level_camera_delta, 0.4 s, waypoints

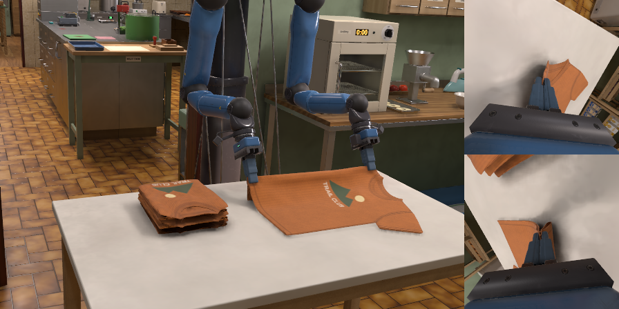R 95 572 1562, 21 86 -46, -36 51 78, 5. L 500 572 1748, 21 86 -47, 36 -51 -78, 4. Base. Camera 642, 2 30 95, 100 -6 0

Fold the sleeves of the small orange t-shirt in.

R487526527491500496497 L488526528492500496498
